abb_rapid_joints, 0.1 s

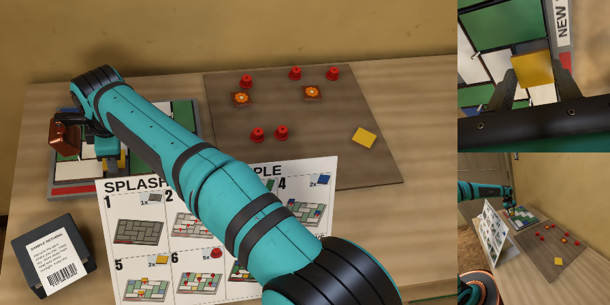R joints -20 10 98 0 68 -59, 721 245 68, 7 2 -100, -98 18 -7, 49. Base. Camera 111 231 884, 54 -24 -81, -32 -95 6
MoveAbsJ [-20.4,9.9,97.7,-0.3,67.8,-59.4], vmax, fine, tool0;
g_MoveTo 49.1;
Set_base [0.0,0.0,0.0];

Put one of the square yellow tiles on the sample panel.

MoveAbsJ [-20.4,10.0,98.0,-0.3,67.5,-59.3], vmax, fine, tool0;
g_MoveTo 40.1;
Set_base [0.0,-0.1,0.0];
